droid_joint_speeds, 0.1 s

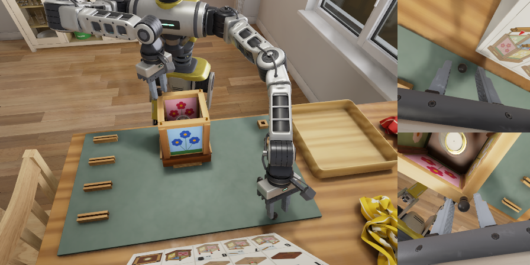R joints 109 7 -92 94 -71 88 21, 368 52 236, 1 1 -100, 91 -41 0, 34. L joints 89 40 -115 38 -81 57 36, 622 485 64, 28 20 -94, 58 -81 0, 41. Torso joints 412. Base. Camera 942 319 732, -64 -15 -75, -22 98 0

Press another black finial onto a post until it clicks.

[0.00, 0.01, 0.00, 0.01, 0.00, 0.00, 0.00, 0.69, -0.22, -0.09, 0.04, -0.19, 0.05, -0.15, -0.07, 0.63, 0.000, 0.000, 0.000, 0.00]
